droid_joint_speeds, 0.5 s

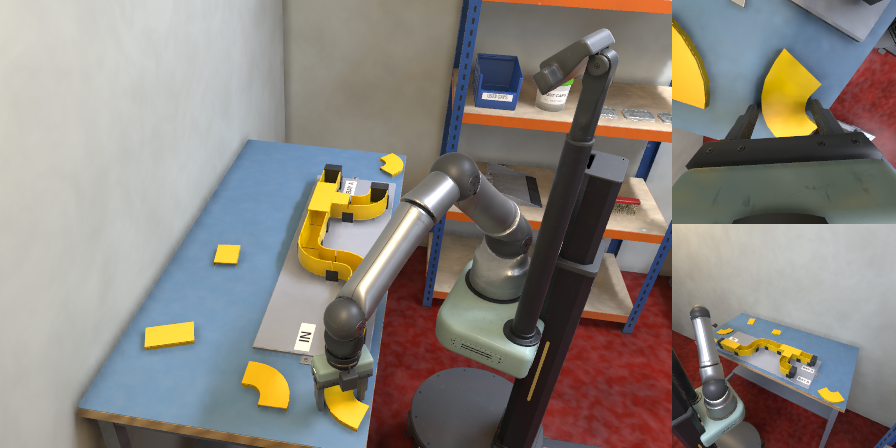R joints -69 40 8 82 -6 58 -60, 200 575 15, 0 0 -100, -66 -75 0, 77. Torso joints 398. Base. Camera -139 1255 980, 39 -72 -58, -87 -49 3

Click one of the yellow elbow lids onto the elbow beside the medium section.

[0.01, 0.00, 0.01, 0.00, 0.01, -0.01, -0.01, 0.54, 0.000, 0.000, 0.000, 0.000]
